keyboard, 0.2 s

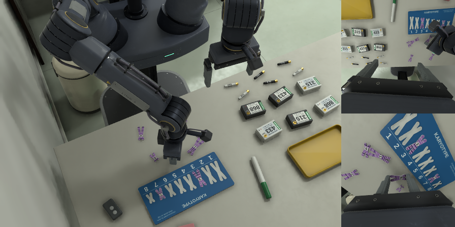R -8 979 473, -1 100 1, -13 1 -99, 44. L 139 764 593, 0 100 0, -95 0 -32, 110. Camera 1021, -2 85 53, 100 2 0

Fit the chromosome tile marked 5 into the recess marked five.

R> d8 f1 s39 q15 x3
